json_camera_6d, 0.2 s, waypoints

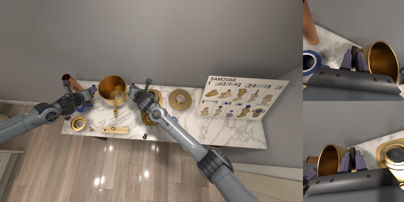R -105 -77 815, -39 -42 82, 86 15 48, 18. L -337 -66 810, 20 -42 88, 94 -16 -30, 18. Base. Head 5 69. Camera 917, 0 -36 -93
{"right": {"position": [-0.105, -0.077, 0.815], "rotation": [0.322, -0.896, -0.305, 0.864, 0.147, 0.482], "gripper": 0.018}, "left": {"position": [-0.337, -0.066, 0.810], "rotation": [-0.269, -0.891, -0.366, 0.941, -0.163, -0.296], "gripper": 0.018}, "base": [0.000, 0.000, 0.000], "head": [0.080, 1.202]}

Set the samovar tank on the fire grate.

{"right": {"position": [-0.086, -0.092, 0.783], "rotation": [0.321, -0.894, -0.313, 0.865, 0.142, 0.481], "gripper": 0.000}, "left": {"position": [-0.319, -0.082, 0.777], "rotation": [-0.274, -0.888, -0.369, 0.939, -0.163, -0.303], "gripper": 0.000}, "base": [0.000, 0.000, 0.000], "head": [0.078, 1.202]}
